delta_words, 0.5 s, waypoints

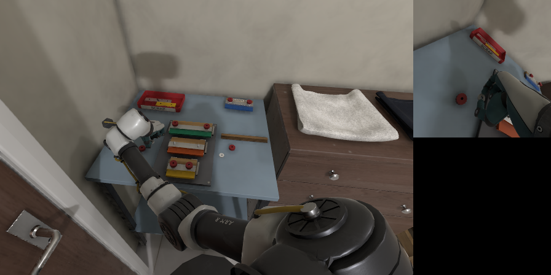R -208 581 536, 0 100 0, 10 0 99, 6, tips 18 31 107, 18 61 108, 7 44 63, -10 41 57, -22 41 52. Base. Head -39 44. Camera 611, 1 72 70, 100 -2 0

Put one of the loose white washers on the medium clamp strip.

R right 62 up 32 near 10 tipaway 0 close 6t500504497i501494497m500500500r500501499l500501499 B500500500 E501500
